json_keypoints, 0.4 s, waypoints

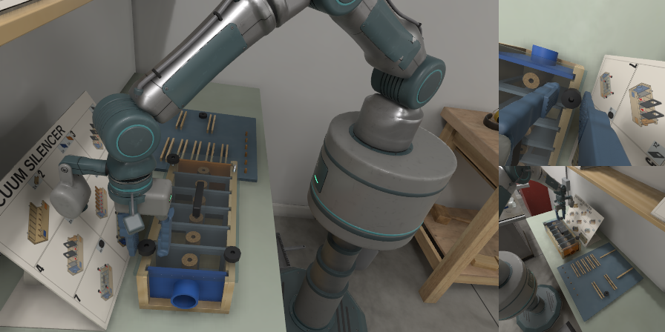R 539 441 128, 0 0 -100, 99 14 0, 38. Base. Camera 354 820 621, 2 -81 -58, -98 -12 14
{"arm": {"points": [538.8, 441.6, 247.8, 510.2, 437.4, 127.8, 567.4, 445.5, 127.8]}, "base": [0.0, 0.0, 0.000]}

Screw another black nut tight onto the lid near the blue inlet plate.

{"arm": {"points": [528.7, 454.5, 247.8, 514.5, 429.4, 127.8, 543.6, 479.3, 127.8]}, "base": [0.2, 0.0, 0.000]}
